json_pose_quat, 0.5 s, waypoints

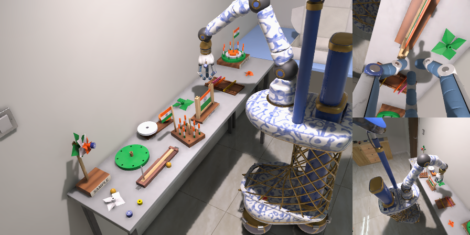R 488 16 199, 1 0 -100, 100 -5 1, 17, tips 0 -17 147, 14 8 146, -14 8 146. Base. Camera -322 1402 1106, 49 -64 -59, -83 -54 -11
{"arm": {"position": [0.488, 0.016, 0.199], "rotation": [0.002, 0.726, 0.688, 0.003], "gripper": 0.017, "thumb": [0.000, -0.017, 0.147], "index": [0.014, 0.008, 0.146], "middle": [-0.014, 0.008, 0.146]}, "base": [0.000, 0.000, 0.000]}

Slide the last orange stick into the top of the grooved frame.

{"arm": {"position": [0.520, -0.121, 0.153], "rotation": [0.003, 0.737, 0.675, 0.006], "middle": [-0.014, 0.009, 0.146]}}
